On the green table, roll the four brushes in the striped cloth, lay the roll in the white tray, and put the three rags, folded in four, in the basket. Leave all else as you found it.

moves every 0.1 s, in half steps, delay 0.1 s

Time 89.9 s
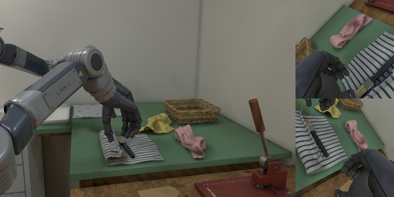C512 R481565434501600500564499577036t515521624i521572625m504572625r487573622l473575609e439545347 L476568495501600500401501488029t514475624i521431625m504431625r487430622l472428609e398537549

L498500500
R494500504498502502500 L494500498500502502500t501504500i500496500m500497500r500498500l500497500
R482514528494508508500 L474512498500510510500
R468530556488514512500 L454524498500518518500
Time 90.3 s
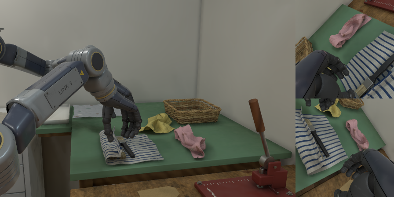C512 R481566435499600499565501576036t515521624i521572625m504572625r487573622l473575609e440545347 L476568495499600500401499489032t515477624i521429625m504429625r487429622l472427610e398537549

R462536570484518516500 L444530500500522522500t500501500
R462536572484518516500 L444530500500522524500
R460536570484518516500e542490584 L442528498502524524500e484498510
R464536562486518516500e534490580 L446526496502522522500e486498508
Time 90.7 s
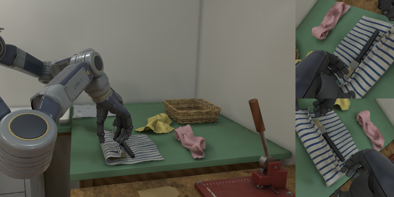C512 R472574450486598488573518566036t515521624i521572625m504572625r487573622l473575609e450544362 L463575495482598502402482505036t515479624i521427625m504428625r487428622l472425609e394539551

R478530538492510510500 L468524498500512514500e490504504
R494522512498504502500 L492522500
R502518500 L504518500
R506516498 L506516498
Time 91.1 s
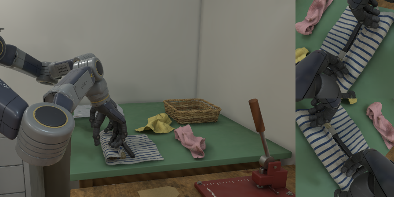C512 R468581457480597484577526559036t515521624i521572625m504572625r487573622l473575609e453544373 L458581495474597503404474513036t515479624i521427625m504428625r487428622l472425609e391540551

R510512500 L510512500
R514508502 L514508504
R516506504 L516504504
R518504504 L518504502
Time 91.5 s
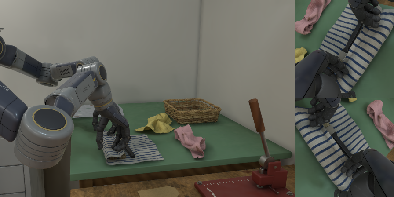C512 R471583457480597484576526559036t515521624i521572625m504572625r487573622l473575609e453545373 L461583496474596503404474513036t515479624i521427625m504428625r487428622l472425609e392540551

R516504504 L516504504
R514506504 L514506504
R512506502 L512506502
R512506502 L512506502
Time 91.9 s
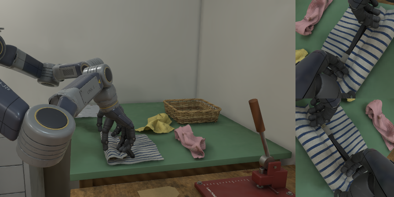C512 R475584458480597484576526559036t515521624i521572625m504572625r487573622l473575609e453545374 L465585497474597503404474513036t515479624i521428625m504428625r487428622l472425609e394541549

R514504502 L514504502
R514502504 L514502502
R514502504 L516502504
R514502504 L514502502
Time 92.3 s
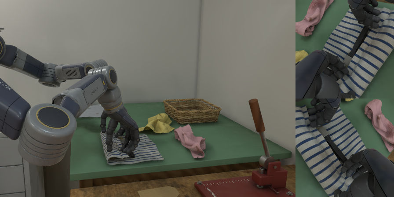C512 R478585459480597484576526559036t515521624i521572625m504572625r487573622l473575609e454544375 L468585498474597503404474513036t515479624i521428625m504428625r487428622l472425609e395541549

L508500502
hold
R498498498
hold
Rt500503500i500497500m500497500r500497500l500497500 Lt500497500i500503500m500503500r500502500l500503500
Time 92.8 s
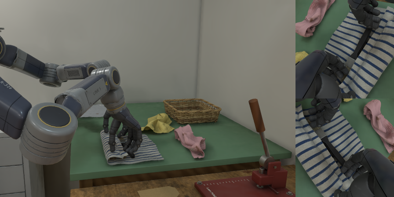C512 R480586460480597484576525559036t515521624i521572625m504572625r487573622l473575609e454544376 L469586498474597503404474513036t515479624i521428625m504428625r487428622l472425609e396540548

R502492496500502498500t501509499m500498500r500494500l500494500 L500492502500500498500t500491498i500504499m500503499r500506500l500506500
R504484496502504496500t500503500r500497500l500498500 L502484504500498496500t500497500i500503500m500502500r500502500l500502500e500490506
R506480494504504496500t500509498i500496499m500497499r500495500l500495500 L502480506500496494500t501490498i500505499m500503499r500505500l501505500
R508480496504504496500t499497500i500499500m500499500r500501500l500501500e504488494 L506480506500494494500t500503501i500500501m500500501r500498500l501499500
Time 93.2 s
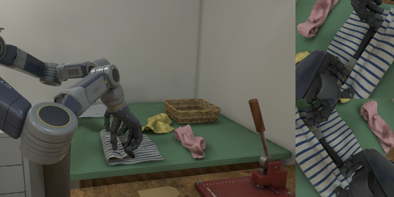C512 R480584459481597486578524558028t516527624i521570625m504570625r487569622l472571609e454544376 L470584499476597503404476512028t515473623i521431625m504430625r487431622l472429610e396539549

R526482500506502490500 L524482508498496488500
R542486508510500484500t500495501l500503500 L542486512498500480500m500499500
R550488510514500482500 L548490514498500478500
R552488510514500480500 L550488514496500478500
